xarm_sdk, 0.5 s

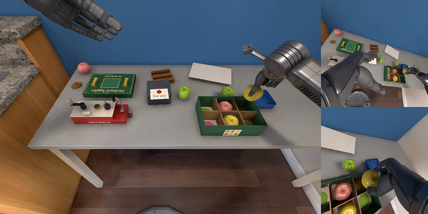R 555 -388 164, 5 5 -100, 71 -71 0, 39, tips 15 10 125, 15 84 126, 6 45 63, -10 42 56, -22 41 51. L 434 96 449, 3 -81 -59, -89 -28 35, 96, tips 15 12 123, 21 -106 124, 4 -106 125, -13 -107 122, -28 -104 102. Base. Head 0 46. Camera 97 0 572, 66 0 -75, 0 -100 0
right.set_servo_cartesian([554.6, -388.1, 164.2, -179.9, -4.3, 45.0])
right.set_gripper_position(349)
right.move_thumb(14.9, 10.1, 124.6)
right.move_index(15.3, 84.2, 125.5)
right.move_middle(6.3, 44.9, 62.7)
right.move_ring(-10.0, 42.4, 55.9)
right.move_little(-21.8, 41.5, 50.8)
left.set_servo_cartesian([434.0, 96.3, 449.3, 149.3, -46.7, -49.0])
left.set_gripper_position(850)
left.move_thumb(15.0, 12.0, 123.1)
left.move_index(21.1, -105.7, 124.2)
left.move_middle(4.0, -106.2, 125.3)
left.move_ring(-12.6, -106.9, 121.5)
left.move_little(-28.1, -104.4, 102.2)
base.move(0.0, 0.0, 0.0)
head.move(-0.1, 45.7)

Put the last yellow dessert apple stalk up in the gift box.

right.set_servo_cartesian([555.8, -386.5, 141.0, -180.0, -4.5, 45.0])
right.set_gripper_position(215)
right.move_thumb(15.4, 24.4, 123.5)
right.move_index(16.3, 69.9, 124.6)
right.move_middle(6.3, 44.9, 62.6)
right.move_ring(-10.5, 41.9, 56.5)
right.move_little(-21.4, 41.5, 50.8)
left.set_servo_cartesian([433.3, 95.4, 449.7, 149.3, -46.8, -49.0])
head.move(-0.1, 45.8)
